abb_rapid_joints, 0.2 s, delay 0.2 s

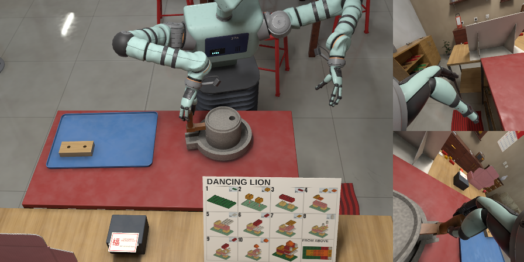R joints 128 71 -96 121 -140 116 -104, 522 -213 163, -1 -2 -100, 74 -67 1, 21, tips 13 21 104, 18 55 105, 4 56 105. L joints 66 110 -43 122 104 -48 81, 527 305 174, 13 -50 -86, -97 -25 0, 81, tips 13 11 103, 18 -88 105, 3 -90 105. Torso joints 131. Base. Camera 1769 -293 1383, -69 6 -72, 14 99 -6
T_ROB_R: MoveAbsJ [128.3,71.5,-95.9,120.6,-139.5,116.2,-104.4], vmax, fine, tool0;
T_ROB_R: g_MoveTo 21.4;
T_ROB_R: Set_thumb [13.1,21.2,104.1];
T_ROB_R: Set_index [18.4,54.8,105.3];
T_ROB_R: Set_middle [3.5,55.6,105.3];
T_ROB_L: MoveAbsJ [65.7,110.2,-43.0,122.3,104.1,-47.5,81.0], vmax, fine, tool0;
T_ROB_L: g_MoveTo 80.6;
T_ROB_L: Set_thumb [12.7,10.7,102.8];
T_ROB_L: Set_index [17.6,-88.3,104.5];
T_ROB_L: Set_middle [3.4,-89.5,105.2];
Set_torso [131.5];
Set_base [0.0,0.0,0.0];

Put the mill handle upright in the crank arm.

T_ROB_R: MoveAbsJ [128.1,71.2,-96.0,120.1,-139.6,116.0,-104.5], vmax, fine, tool0;
T_ROB_R: g_MoveTo 6.3;
T_ROB_R: Set_thumb [13.9,27.0,102.8];
T_ROB_R: Set_index [17.4,50.0,104.5];
T_ROB_R: Set_middle [3.7,54.5,104.3];
T_ROB_L: Set_thumb [13.0,10.3,103.3];
T_ROB_L: Set_index [17.9,-88.5,104.7];
T_ROB_L: Set_middle [3.4,-89.5,105.3];
